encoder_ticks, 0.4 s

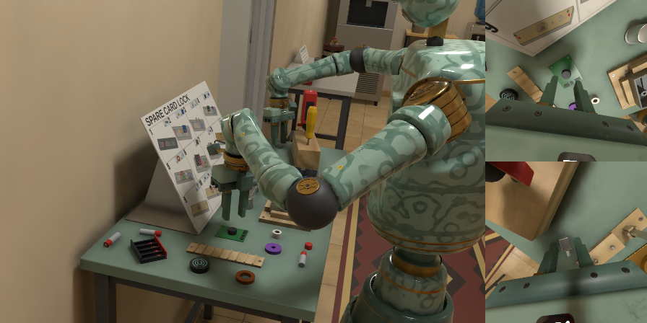R joints 87 63 -99 85 121 -91 -98, 468 -409 26, -13 8 -99, 56 83 0, 32. L joints 58 44 -57 108 110 -126 54, 455 229 57, 0 0 -100, -70 -71 0, 32. Torso joints 322. Base. Camera 208 1251 613, 21 -90 -37, -96 -26 8
3039,2762,922,3015,3426,1012,936,32,2712,2553,1401,3282,3295,612,2659,32,322,0,0,2048

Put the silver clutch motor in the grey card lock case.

3026,2761,924,3012,3412,1030,923,32,2712,2553,1401,3282,3295,612,2659,32,322,0,0,2048
